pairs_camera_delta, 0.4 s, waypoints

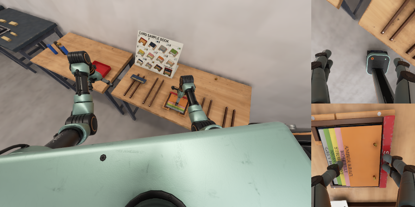R 189 -34 855, -1 46 89, 42 -80 42, 83, tips 0 -51 146, 12 49 147, -12 49 147. L -364 -110 708, 0 44 90, 99 -11 5, 126, tips 0 75 145, 12 -74 147, -12 -74 147. Base. Camera 1660, 0 -44 -90

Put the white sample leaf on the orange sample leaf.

R: position x=+0 y=-3 z=-5 grip=+3 thumb thumb_x=+0 thumb_y=-1 thumb_z=+0 index index_x=+0 index_y=+2 index_z=+0 middle middle_x=+0 middle_y=+2 middle_z=+0 | L: position x=+0 y=+0 z=+0 rotation rx=+0.1 ry=+0.0 rz=+0.0 | base forward=+0 left=+1 turn_left=+0.0
